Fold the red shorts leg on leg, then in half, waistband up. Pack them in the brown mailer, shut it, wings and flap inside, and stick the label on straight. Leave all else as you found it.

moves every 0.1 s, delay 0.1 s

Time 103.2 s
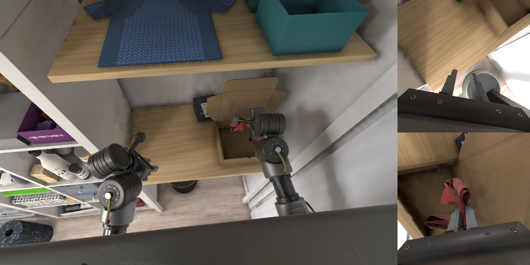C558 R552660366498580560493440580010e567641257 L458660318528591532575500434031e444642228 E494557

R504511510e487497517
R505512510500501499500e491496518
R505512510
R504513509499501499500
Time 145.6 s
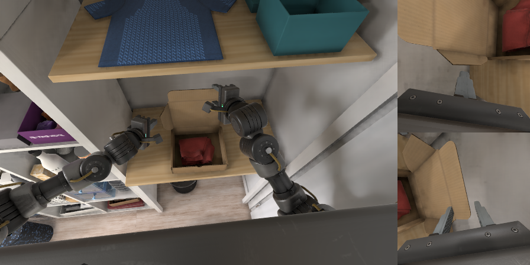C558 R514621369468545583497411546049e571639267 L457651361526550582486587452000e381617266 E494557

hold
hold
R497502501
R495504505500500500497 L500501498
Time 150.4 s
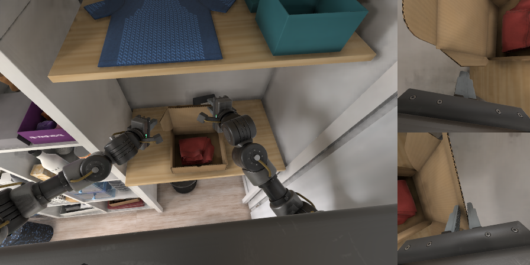C557 R510634369468545583498412547016e570640263 L457652361526550582486587452000e381617266 E494557

R498503499501500500497
hold
R498502499500500500497
hold
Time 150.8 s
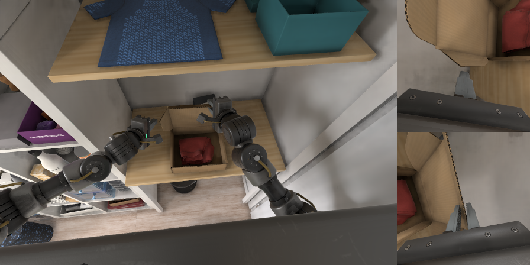C557 R510634369468545584498411546013e570640262 L457651361526550582486587452000e381617266 E494557

R498502500500500500497
hold
R499501499501500500497
hold
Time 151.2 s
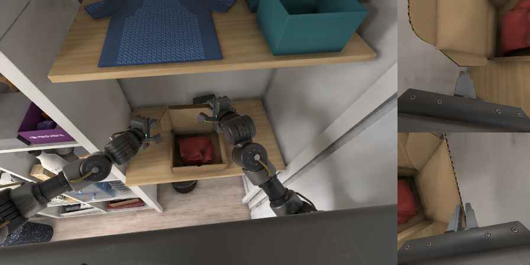C558 R510635369468546583497412547007e570640262 L457652361526550582486587452000e381617266 E494557

R499500498501500500497
R499499498
R499499498
hold
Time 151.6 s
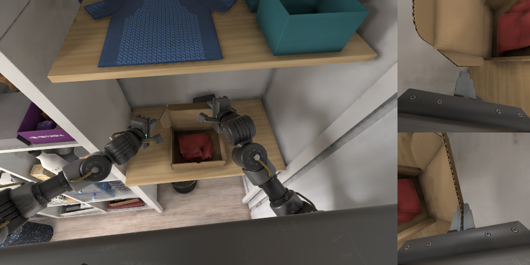C558 R510635369468546583497412547002e570640262 L457652361526550582486587452000e381617265 E494557

hold
R499500498501500500506
R499500498502500501505
R499500498504500501500
R499501498507500501500
R499501498511500501500
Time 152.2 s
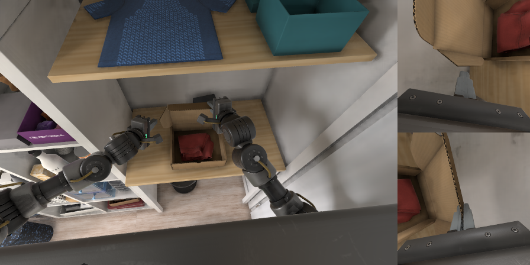C558 R510635369468543584497411545002e570640262 L457652361526550582486587452000e381617265 E494557

R499502497514500502500
R499503497516500502500
R500502497517500502500
R500503498517500502500
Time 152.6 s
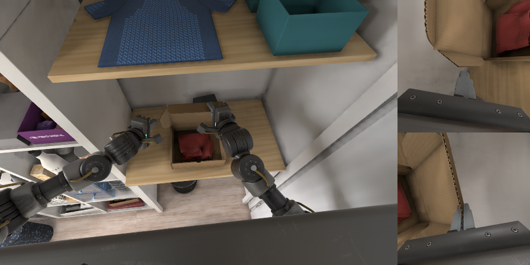C558 R510636368467523592499403524002e572641254 L457652361526550582486587452000e381617266 E494557

R500503498517500502500
R499503498518500501500
R499503498518500501500
R500503498518500502500
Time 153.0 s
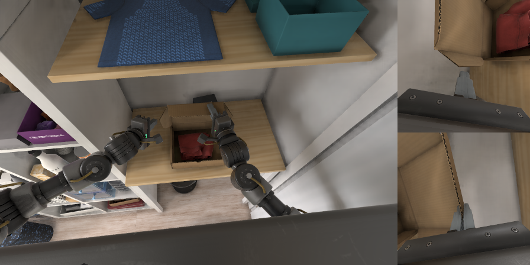C558 R510637368467502594500400502002e573641251 L457652361526550582486587452000e381617265 E494557

R500503498517500502500
R499503499517500502500
R499502500517500502500
R500502499517500501500
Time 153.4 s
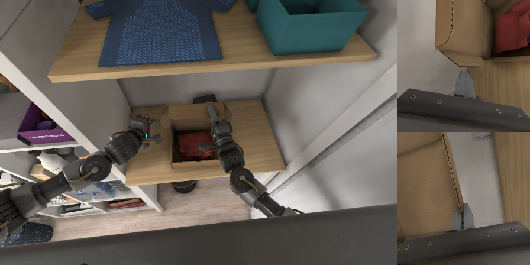C558 R510639368467479592502402478002e572642252 L457652361526550582486587452000e381617266 E494557

R500502499517500501500
R500503499514500501500
R500502499511500501500
R500501499508500501500
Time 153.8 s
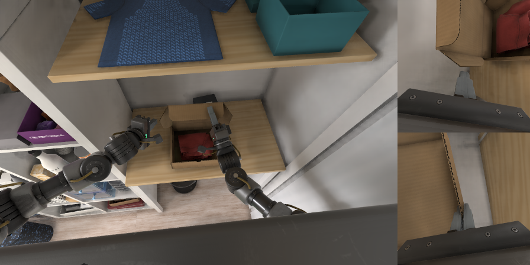C558 R510640369468459585504409458002e568641256 L457652361526550582486587452000e381617265 E494557

R500500499506500501500
hold
hold
hold
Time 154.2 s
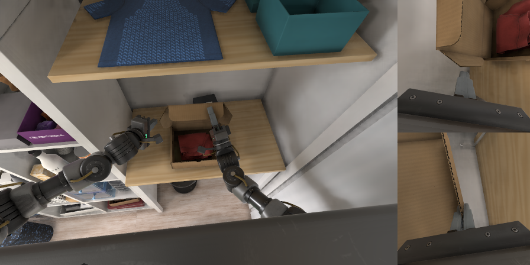C558 R510640369468454583504412452002e565641258 L457652361526550582486587452000e381617265 E494557

R500500498
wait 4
R501499499497500500500
R501499498494500500510
R500498498491500500504
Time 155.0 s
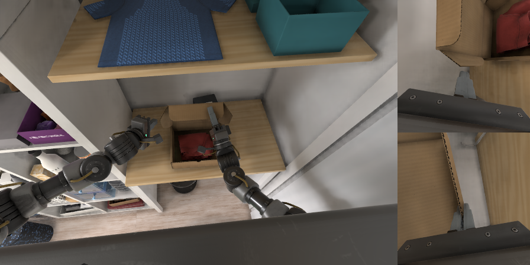C558 R510640369468456584504411455002e566641258 L457652361526550582486587452000e381617265 E494557

R500497497489500499506
R500498497487500499500
R500498498486500499506
R499498498485500499500
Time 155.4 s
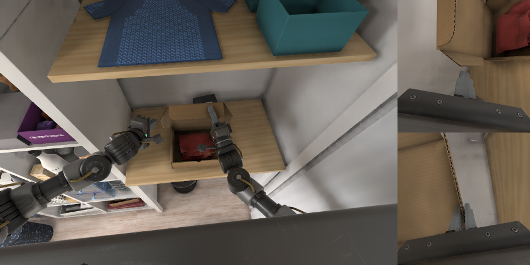C558 R510638369468475591503403474010e571641253 L457652361526550582486587452000e381617266 E494557

R500498497484500499504
R500497496483500499500
R501497495483500499505
R501496495483500499500
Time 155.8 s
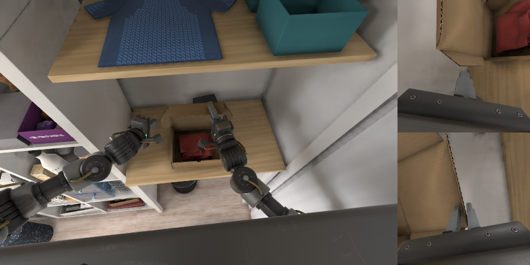C558 R510637368468496595501400496019e573642251 L457652361526550582486587452000e381617265 E494557

R502496493484500498500
R503494487488499499500
R504493479492500499497
R505494471
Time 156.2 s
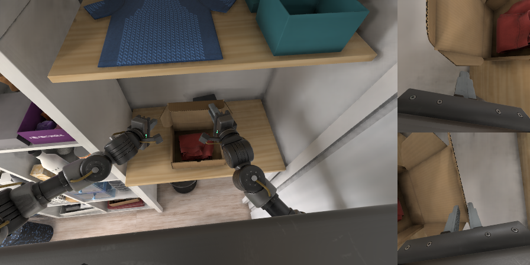C558 R512635364467516593500401517020e575641249 L457652361526550582486587452000e381617265 E494557

R504497466499500500495
R505502468500500500495
R504507473
R503510477501500500497
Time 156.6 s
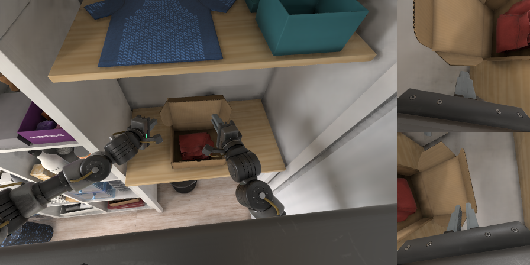C557 R514635350468518593499402519012e577642237 L457652361526550582486587452000e381617266 E494557

R502511481
R501507488
hold
hold
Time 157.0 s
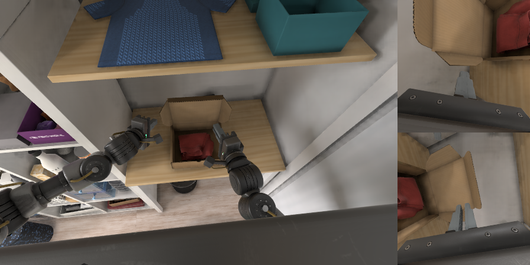C558 R515638345468518593499402518007e579641231 L457652361526550582486587452000e381617266 E494557

hold
hold
hold
R499500500
R499499504500499500500e495502514
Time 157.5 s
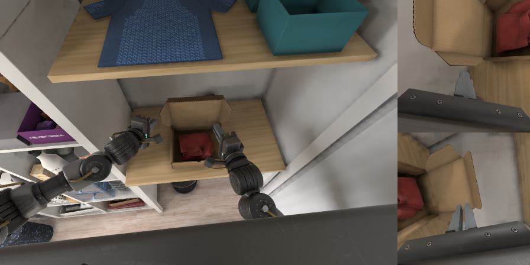C558 R515638345468518593499402518007e579641231 L457652361526550582486587452000e381617265 E494557

R501498510500498499500e492502515
R502497516499497498500e490502518
R504496519498497498500e488503521
R508497522498496497500e486503523
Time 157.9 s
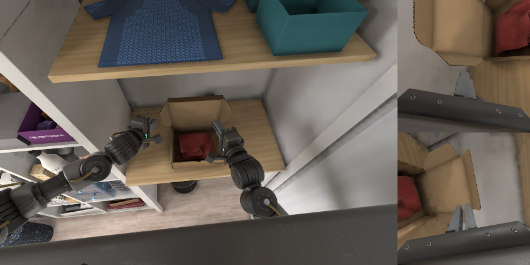C558 R515637350466519592498402519007e576641233 L457652361526550582486587452000e381617266 E494557

R513500522497496497500e485503523
R517503520495496496500e484502524
R521506517494497495500e483501525
R524509513493497495500e483500525
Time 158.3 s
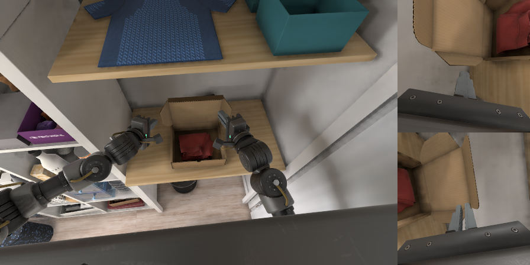C558 R521636360462525589492403524007e570642238 L457652361526550582486587452000e381617265 E494557

R526513508492498495500e483500525
R527516503491498495500e484500523
R525517499491499495500e485499523
R522516496492499496500e487499521
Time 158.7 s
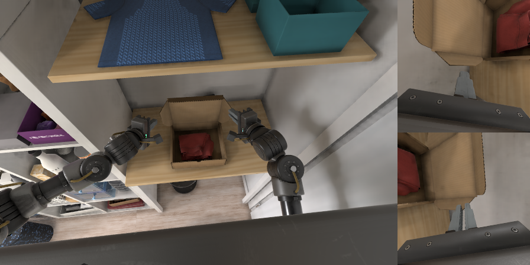C558 R532642364461538584484407534007e564643242 L457652361526550582486587452000e381617265 E494557

R519515494493499497500e489499519
R514513493494499498500e491498517
R509509494496500498500e494498515
R505505496498500499500e497499513
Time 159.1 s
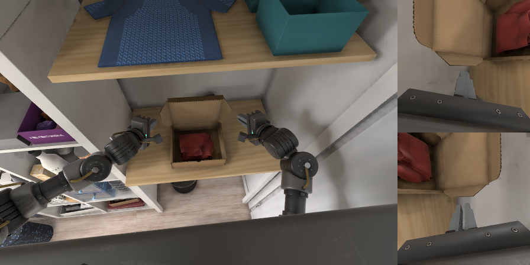C558 R540648362463548579480412544007e559642246 L457652361526550582486587452000e381617265 E494557

Re499499513
hold
hold
R498502505500500500503 L500501500501497501500
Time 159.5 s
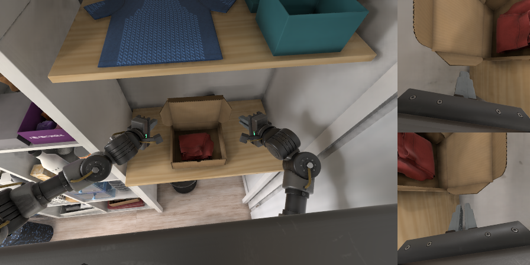C558 R541649361463550578479413545007e558642246 L457652361526550582486587452000e381617265 E494557

R496504512500501500503 L501501502500494501500
R495507518500501500503 L501503505500492500500
R495508521500501500497 L501503509500490500500
R494508522500502499500 L500505512500491500500
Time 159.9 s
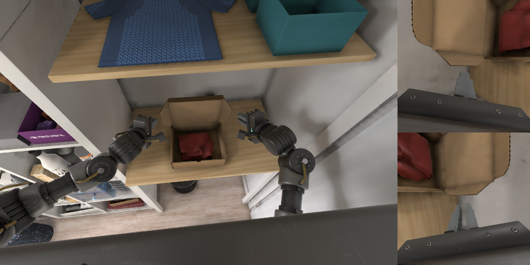C558 R540651367463550578479413546011e557642250 L457652363520550584489586451000e385619266 E494557

R494508521e488495525 L501505515501494500500
R495506518500502500497 L500506516501496500500
R495505514 L501505514
R493503504 L504503506
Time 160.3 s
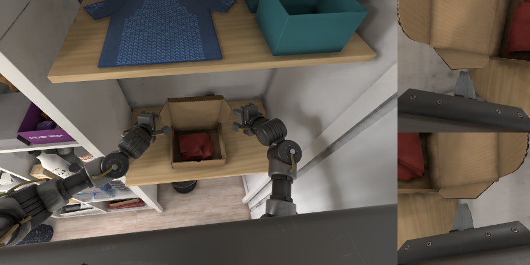C558 R538654376465550579480414546000e553641256 L457654370512550586494587450000e392622270 E494557

R492501496 L508501497
R492500491501500500500 L510500492500501500500e507500508
R492500490 L510500491e506499507
R492501491500499500500 L509501493501503500500
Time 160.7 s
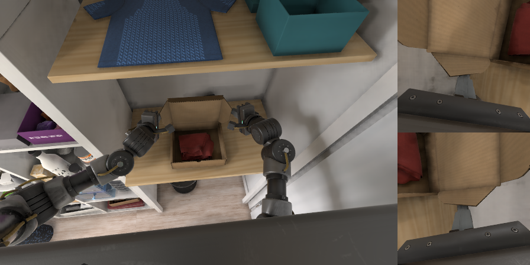C558 R535655377466550579480413546000e551640255 L460655371512550586494586450000e394622272 E494557

R492501493 L510502493501505500500
R492502493500499500500 L508502494500505501500
R492501493500498500500 L508501495500505500500
R492501494 L508501495500506500500
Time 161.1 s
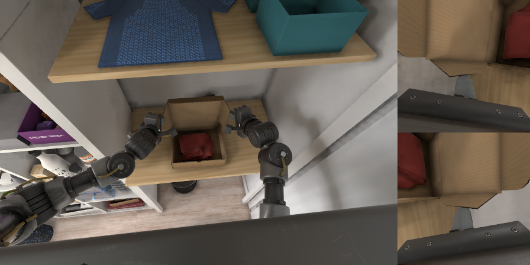C558 R531656373465550579479414546000e549641252 L464656368517550585490586451000e394622272 E494557

R493501495500498500500 L508501495500506500500
R492502495 L508501496500505500500
R493502495e503500508 L508501496500505500500
R494501495500499500500e508500508 L506501496501504500500
